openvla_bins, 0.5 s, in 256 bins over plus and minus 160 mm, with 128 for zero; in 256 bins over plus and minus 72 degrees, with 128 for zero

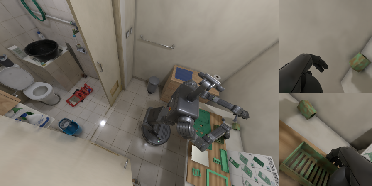R 912 465 1058, -9 53 84, 93 34 -12, 70, tips 17 3 125, 21 87 125, 4 87 125, -13 86 122, -28 89 109. L 1101 253 1030, 38 23 89, -85 -29 44, 64, tips 15 -8 124, 24 -87 126, 6 -86 125, -10 -40 66, -22 -39 60. Base. Camera 1964, 9 -53 -84

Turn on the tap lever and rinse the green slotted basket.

120 115 31 123 139 113 145 128 128 128 128 127 128 128 128 128 128 128 128 128 128 128 128 128 128 128 128 128 169 128 128 128 128 128 128 128 128 128 128 128 128 128 128 128 128 128 128
